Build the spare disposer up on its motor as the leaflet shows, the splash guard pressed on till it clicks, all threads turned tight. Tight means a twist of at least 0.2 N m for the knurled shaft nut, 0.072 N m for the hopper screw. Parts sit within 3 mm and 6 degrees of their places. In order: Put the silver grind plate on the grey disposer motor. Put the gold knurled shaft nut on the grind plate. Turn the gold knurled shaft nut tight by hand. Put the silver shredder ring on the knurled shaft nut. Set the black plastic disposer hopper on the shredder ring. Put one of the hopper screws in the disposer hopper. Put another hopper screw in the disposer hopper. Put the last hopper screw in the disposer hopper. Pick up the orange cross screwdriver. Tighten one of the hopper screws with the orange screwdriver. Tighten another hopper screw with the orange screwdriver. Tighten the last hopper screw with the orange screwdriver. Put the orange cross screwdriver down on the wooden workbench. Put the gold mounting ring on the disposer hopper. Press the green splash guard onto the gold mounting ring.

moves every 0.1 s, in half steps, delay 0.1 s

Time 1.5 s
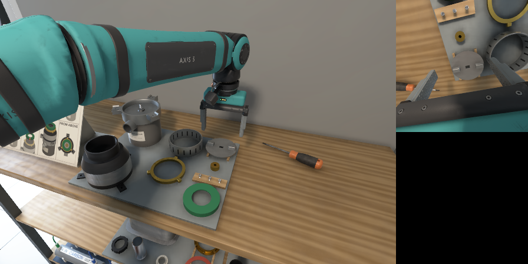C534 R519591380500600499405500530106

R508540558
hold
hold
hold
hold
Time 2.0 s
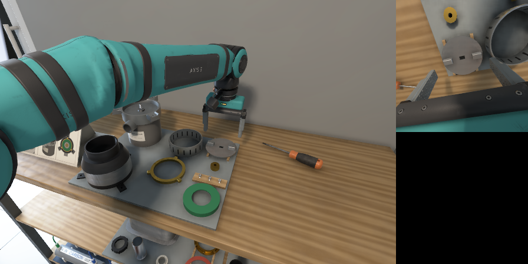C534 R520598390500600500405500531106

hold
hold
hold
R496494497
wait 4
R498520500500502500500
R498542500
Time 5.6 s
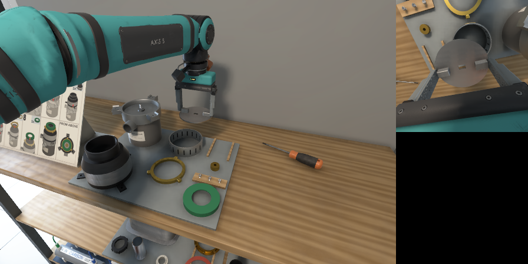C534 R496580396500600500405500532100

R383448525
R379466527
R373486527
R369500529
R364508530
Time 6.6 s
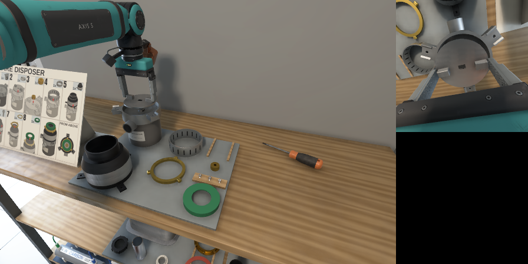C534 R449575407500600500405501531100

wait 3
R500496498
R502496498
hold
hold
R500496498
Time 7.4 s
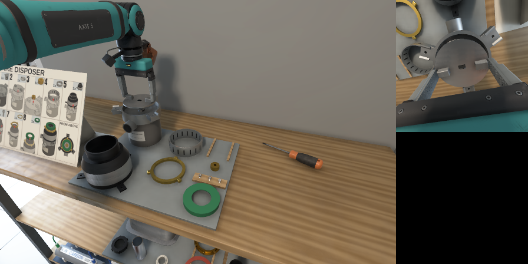C534 R449575407500600500405500531100

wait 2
R500498498500466500500
R500500498500434500500
R500502498500406500500
R498502498500398500500
R498502498500396500500
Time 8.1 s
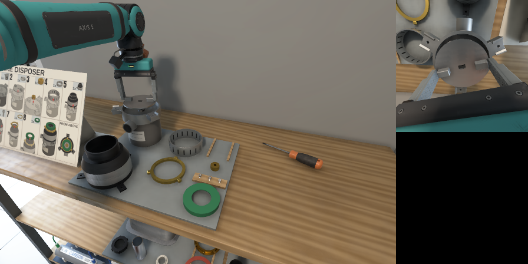C534 R449576407500600500400500496100

R500502498500398500500
R500506498500412502500
R500508498500432502500
R500514498500458502500
R500518498
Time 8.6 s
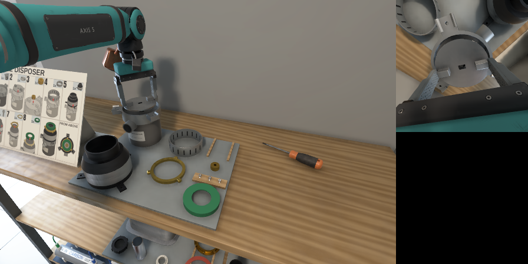C534 R449578407500600500422500438100

R500520498
R498520498
R498512498
R498504498
R498504498500500500500
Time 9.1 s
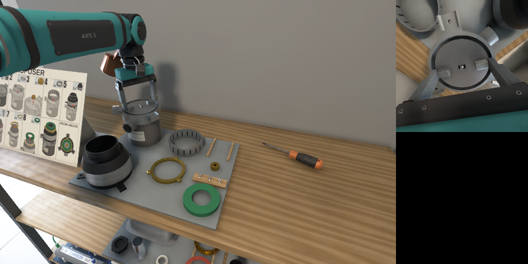C534 R449581407500600500425500434100

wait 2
R500492498500500500500
R500480498
R500466498
R498458498
R498466498
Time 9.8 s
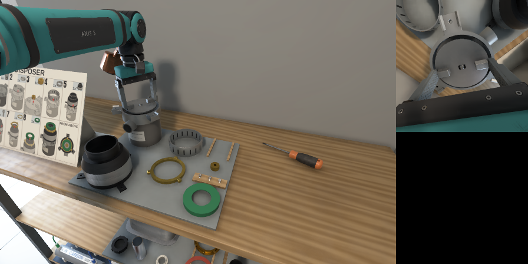C534 R449579407500600500425500434100

hold
hold
hold
R500506498
R500514498
R500522498
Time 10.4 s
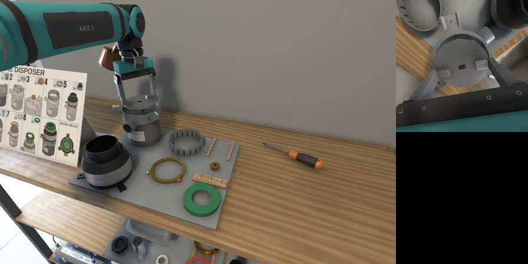C534 R449576407500600500425500434100

R500520498
R500520498
R500518498
R498512498500498500500
hold
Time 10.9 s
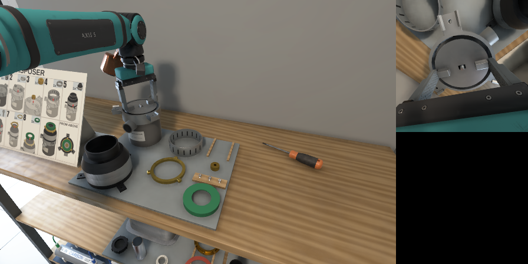C534 R450582407500600500425500434100

hold
hold
R500492498
R500480498
R500468498
R499458496
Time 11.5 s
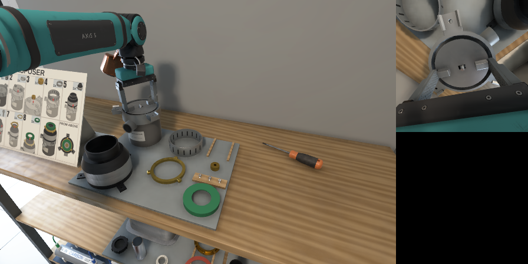C534 R450581407500600500426500433100

R499466496
hold
hold
hold
R500506500
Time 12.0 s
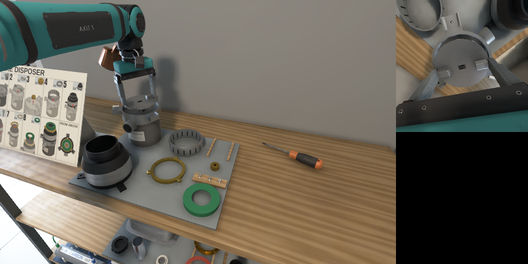C534 R450576407500600500426500433100

R500514500
R500522500
R500522500
R500520498
R500518498
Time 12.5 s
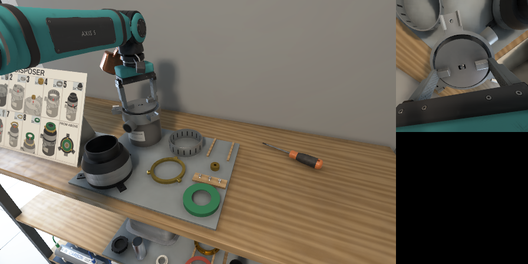C534 R450580407500600500426500433100

hold
R498504498
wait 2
R498492498
R498480498
R498468498
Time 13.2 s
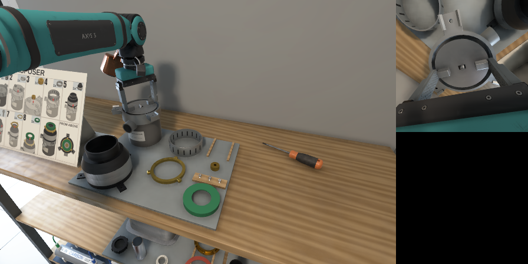C534 R450582407500600500426500433100

R500458498
R500468498
R500480498
hold
hold
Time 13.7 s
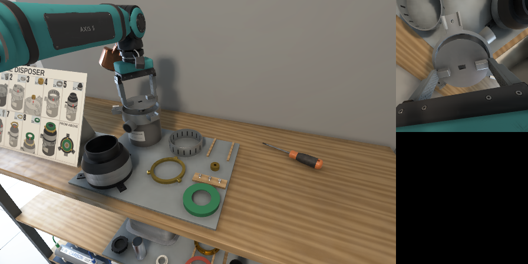C534 R450576407500600500426500433100

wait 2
R499504496
R499514496
R499520496
R499522496
R498520498
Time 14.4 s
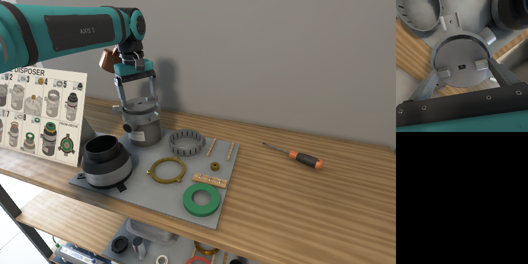C534 R449579407500600500426500433100

R498518498
R500510498
R500504498
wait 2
R500492498
R500480498
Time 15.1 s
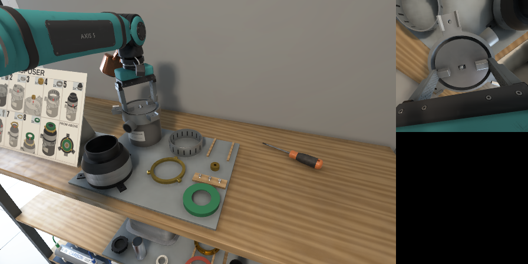C534 R449582407500600500426500433100

R500468498
R498458498
R498466498
hold
hold
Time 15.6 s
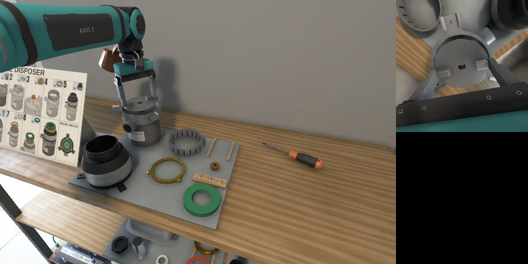C534 R449577407500600500426500433100

hold
R500506498
R500514500
R500522500
R500520500
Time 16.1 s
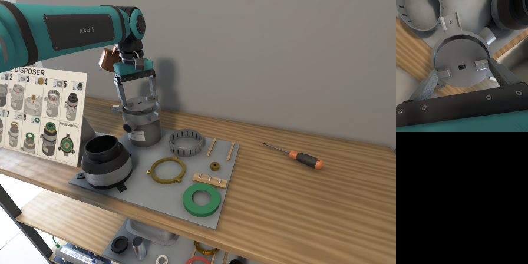C534 R449578407500600500426500433100

R498520498
R498518498
hold
R500504498
hold
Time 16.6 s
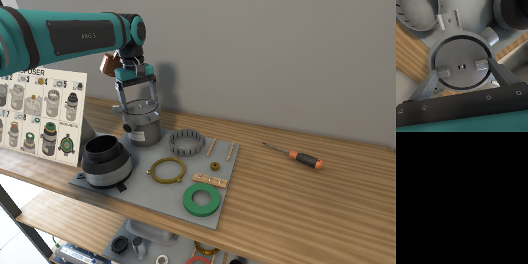C534 R449582407500600500426500433100

hold
R500492498
R500480498
R500468498
R498458498
R498466498
hold
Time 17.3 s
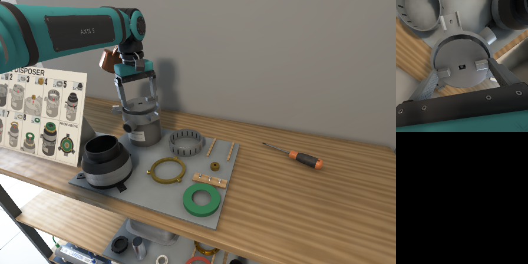C534 R449578407500600500426500433100

hold
hold
R501506496
R503514496
R503522496
R502520498
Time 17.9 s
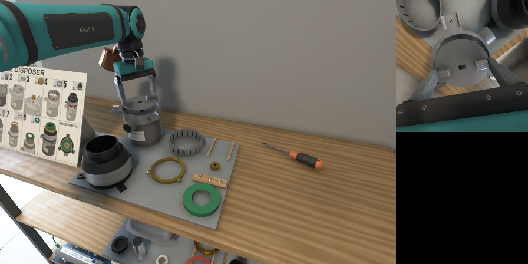C534 R449578407500600500426500433100

R500520498
R500518498
hold
hold
R500504498
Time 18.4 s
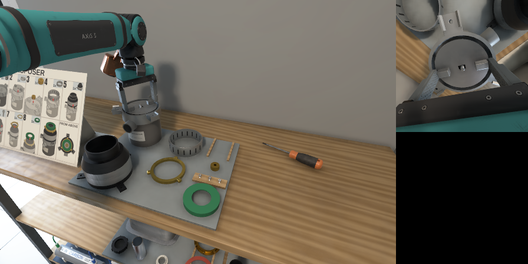C534 R450582407500600500426500433100

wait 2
R500492498
R500480498
R500466498
R499458496
R499466496
hold
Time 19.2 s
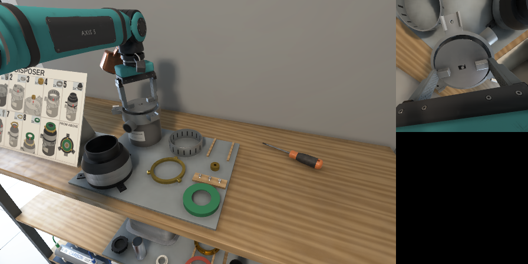C534 R450578407500600500426500433100

hold
hold
R498496498500540500500
R498494498500578500500
R498494498500610500500
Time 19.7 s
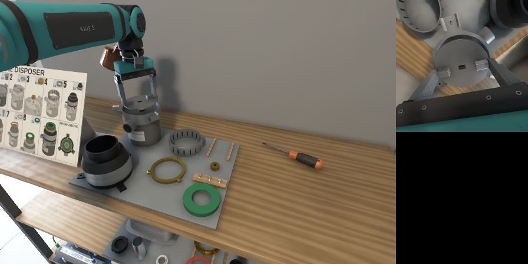C534 R450576407500600500420500440100

R498494500500618500500
R498496500500620498500
R498496498500616498500
R498496498500584498500
hold
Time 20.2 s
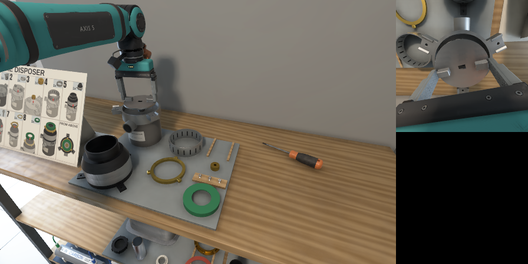C534 R449576407500600500402500518100

R498494498
hold
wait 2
R498506498500502500500
R498514498
R498522498
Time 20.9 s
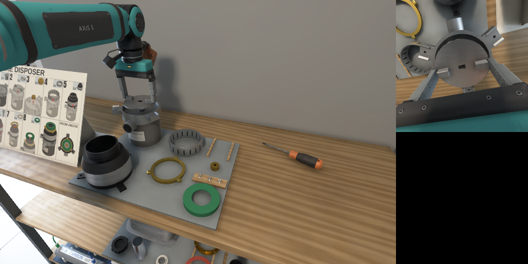C534 R449576407500600500405500530100

R500522498
R500520498
R500518498
R498512498
hold
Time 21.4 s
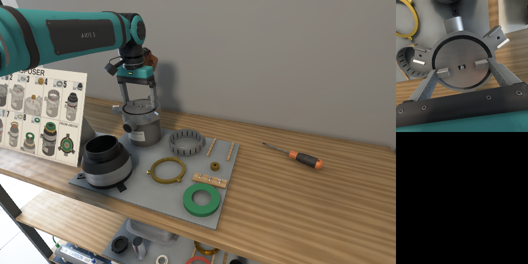C534 R449582407500600500405500531100

hold
hold
R500500498500500500510
R500500498500500500506
hold
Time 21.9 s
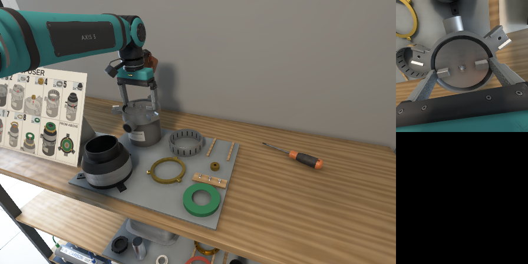C534 R449583407500600500405500531110

hold
R498482498
R498452498
R498438498
R500450498
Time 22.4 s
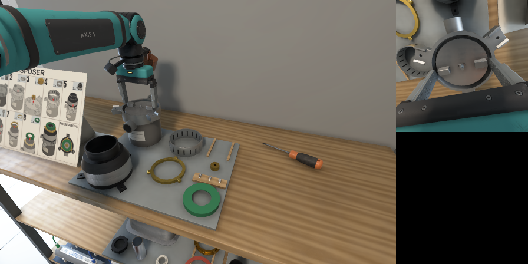C534 R449579407500600500405500531106

R500476498
hold
hold
hold
R535492476500496500460
R570486454500494500460
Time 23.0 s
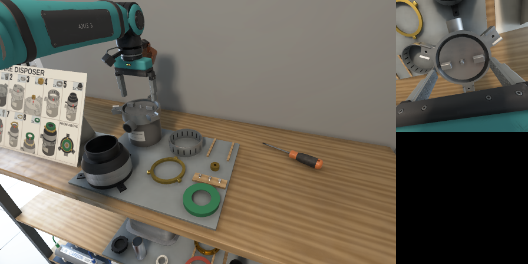C534 R449575407500600500405500531105

R602480433500490500460
R611480429502490500472
R611484429500488500500
R608490431500488500500
R606504432500488500500
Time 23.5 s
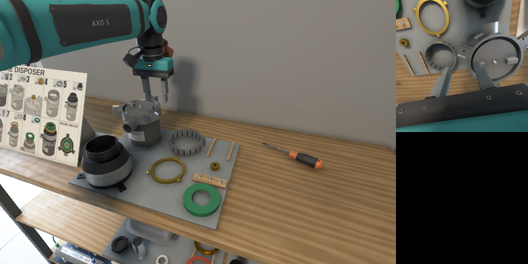C534 R469572394500600500403500524046

R602518433500488500500
R597534435500490500500
R593548438500490498500
R590564439500490498500
R588572443500488498500
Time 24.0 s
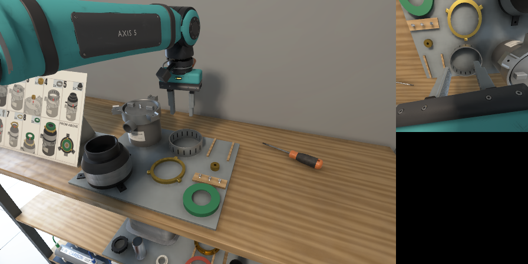C534 R490578381500600500401499517046

R588578443500488500500
R588578443498488500500
R588580443498488500500
R581574446500490498500
R558552460500492498500
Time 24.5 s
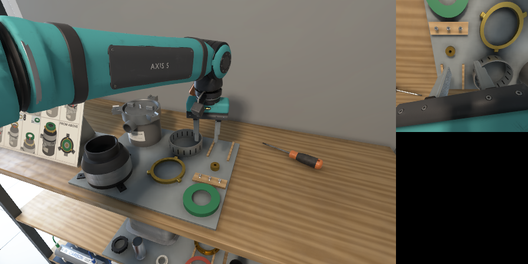C534 R508594370499600500400499508046

R531526477
hold
R498498498
hold
hold
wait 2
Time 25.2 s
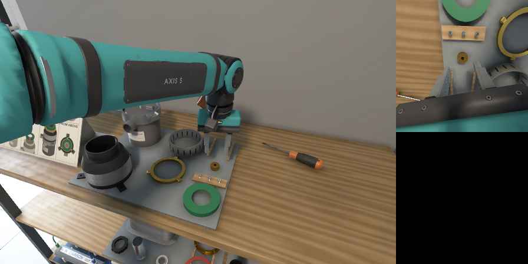C534 R514600366500600500400500506046

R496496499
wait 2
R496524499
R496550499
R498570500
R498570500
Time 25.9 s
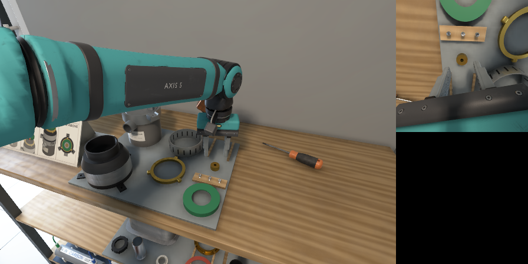C534 R513604366500600500400500506046

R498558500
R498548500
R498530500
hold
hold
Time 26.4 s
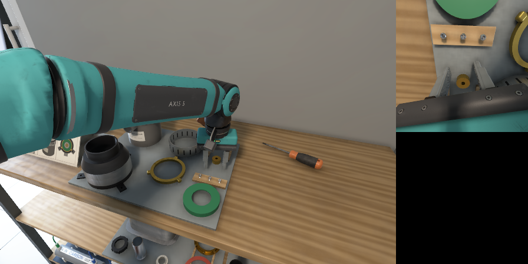C534 R513615366500600500400500506046

hold
R498482500
R498466500
R498450500
R496442497
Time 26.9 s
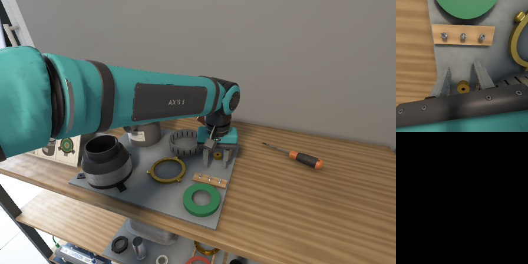C534 R513613366500600500400500506046

R498432498
R498422498
R498436498
hold
hold
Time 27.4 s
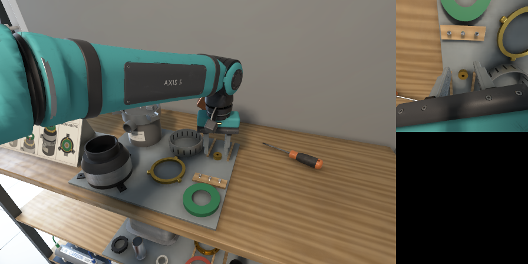C534 R513600366500600500400500506046

R498496500
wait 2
R501496514500462500500
R504498531500422500500
R508498546500390500500
R509500552500380500500
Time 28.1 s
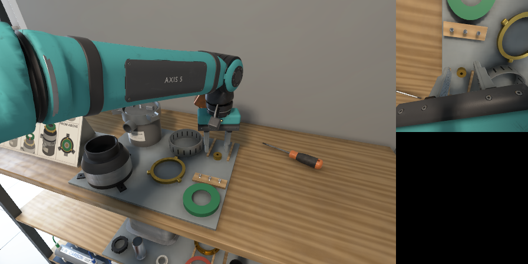C534 R514599368500600500401500490046

R511498553500378500500
R509496549500382500500
R506498534500414500500
R501496516
R499496504
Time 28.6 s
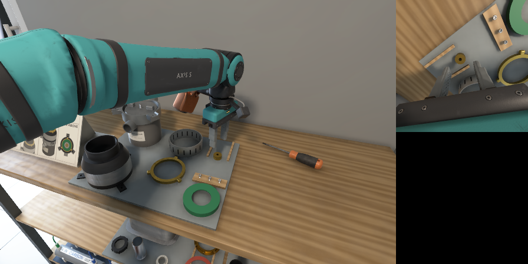C534 R516599378500600500440500420046

hold
hold
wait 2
R498524498
R498550500
R498570500
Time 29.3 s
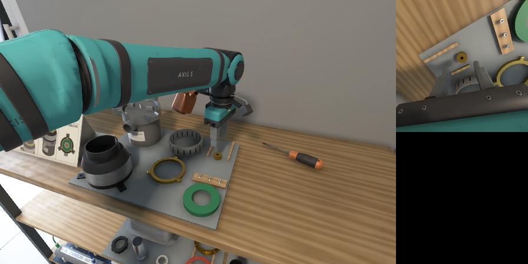C534 R516600379500600500445500416046

R498570500
R496558497
R496548497
R498530500
R498514500
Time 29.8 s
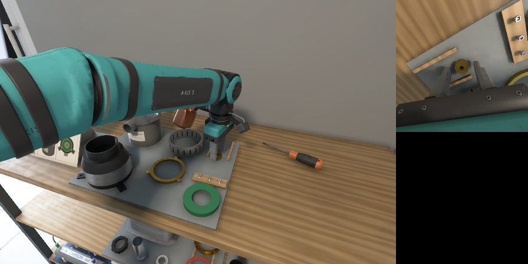C534 R516613379500600500445500416046

hold
hold
hold
R498498498500500500460
R498498498500500500460
R498496498500500500460
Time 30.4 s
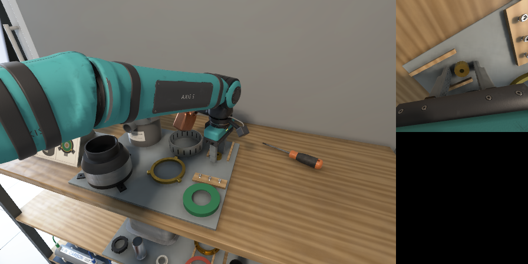C534 R516616379500600500445500416043

R498496500500500500490
R498482500500500500490
R498456500500500500490
R489428502
R474412507500498500500
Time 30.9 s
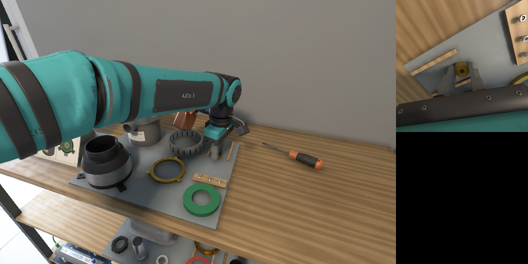C534 R516614379500600500445500416027

R452404518
R430402528
R412400535500496500500
R404402537
R402402537500496500500
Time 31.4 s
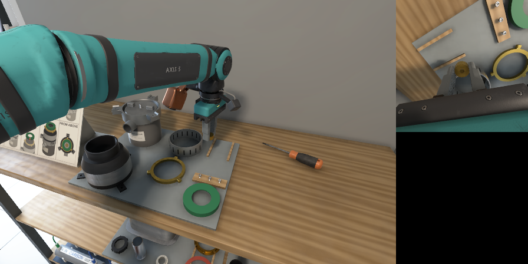C534 R507595383500600500446500416027

R402404537500496500500
R399412540
R395424542500496500500
R390444545
R384464546500496500500
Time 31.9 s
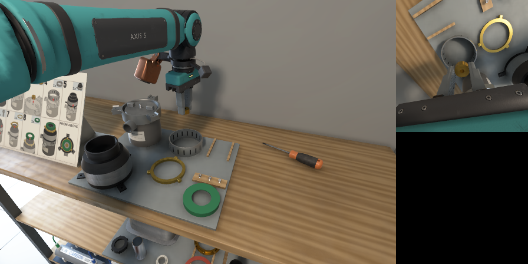C534 R487577391500600500448500414027

R379484547
R373500550502496502500
R371510549502496502500
R369516551
R392514543500496500500
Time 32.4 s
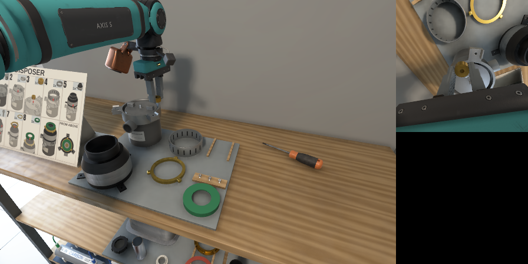C534 R463574402500600500450500413027

R430508528
hold
hold
hold
hold
